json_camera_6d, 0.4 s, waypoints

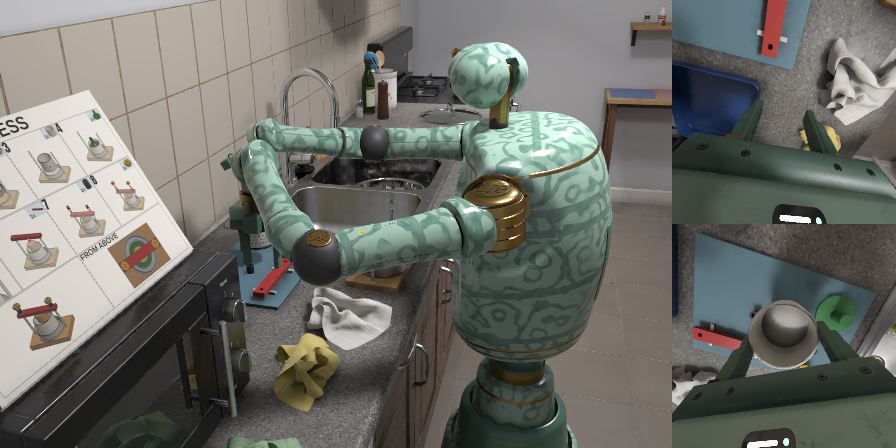R -194 -10 1590, -14 92 35, -21 -38 90, 85. L -151 74 1338, 3 92 39, 95 9 -29, 57. Base. Camera 726, -4 -92 -39
{"right": {"position": [-0.194, -0.010, 1.590], "rotation": [-0.968, -0.058, -0.245, -0.207, -0.377, 0.903], "gripper": 0.085}, "left": {"position": [-0.151, 0.074, 1.338], "rotation": [0.298, -0.378, 0.876, 0.954, 0.091, -0.286], "gripper": 0.057}, "base": [0.000, 0.000, 0.000]}

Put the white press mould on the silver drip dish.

{"right": {"position": [-0.040, -0.016, 1.562], "rotation": [-0.805, 0.087, -0.586, -0.583, -0.293, 0.758], "gripper": 0.079}, "left": {"position": [-0.151, 0.074, 1.338], "rotation": [0.298, -0.377, 0.877, 0.954, 0.091, -0.285], "gripper": 0.057}, "base": [0.000, 0.000, 0.000]}
